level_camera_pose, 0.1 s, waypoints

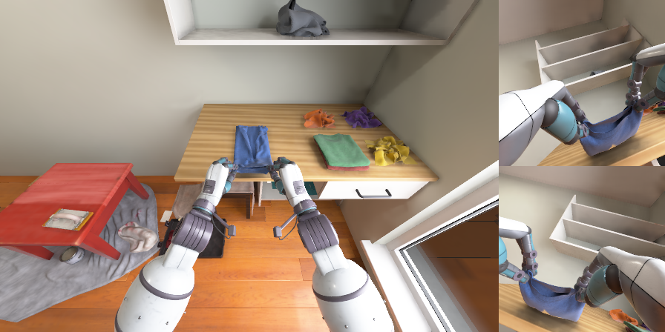R 85 442 410, -34 46 82, 1 -87 50, 0, tips 21 47 154, 32 63 155, 7 62 154. L -60 446 414, 32 48 82, 0 86 -50, 0, tips 21 -44 154, 29 -63 155, 5 -60 154. Base. Head 0 46. Camera 1351, 0 72 69, 100 0 0
R521611352466546582501413550000t500500500i500500500m500500500 L485611353532548582500586450000t500500500i500500500m500500500 B500500500 E500500

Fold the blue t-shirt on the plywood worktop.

R521606352466551579501416554000t504533486i496478490m500492495 L485607353532552579500584445000t504469487i500522490m501509495 E504500
